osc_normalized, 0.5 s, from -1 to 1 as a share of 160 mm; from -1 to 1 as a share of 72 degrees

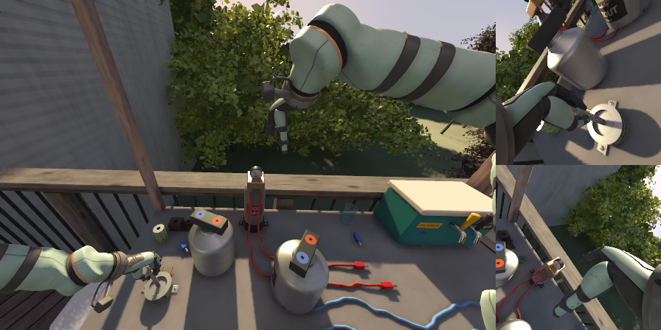R 458 -166 506, 0 0 -100, 100 0 0, 81, tips 13 -10 103, 18 89 104, 3 90 105. L 422 212 104, 0 0 -100, -66 75 0, 7, tips 13 -30 104, 20 -49 105, 5 -48 104. Base. Camera 112 -18 666, 83 -19 -53, -21 -98 1

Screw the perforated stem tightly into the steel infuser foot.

[0.003, 0.000, -0.001, 0.000, 0.000, 0.000, -1.00, 0.000, 0.000, 0.000, 0.000, 0.000, 0.000, 0.000, 0.000, 0.000, -0.002, -0.001, -0.002, 0.000, -0.003, -0.821, 1.00, 0.000, 0.000, 0.000, 0.000, 0.000, 0.000, 0.000, 0.000, 0.000, 0.000, 0.000, 0.000]
